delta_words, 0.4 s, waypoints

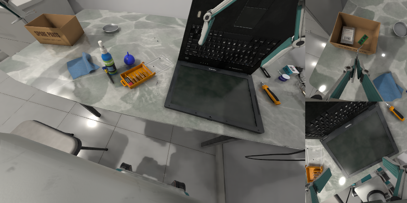R 203 168 244, 0 100 1, 81 0 -58, 144. L -542 173 514, 4 92 39, 99 0 -10, 7. Camera 345, 0 87 50, 100 0 0

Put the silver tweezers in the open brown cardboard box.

R left 1 down 3 tipaway 0 open 1 L left 44 down 43 away 116 tipaway 1 close 7
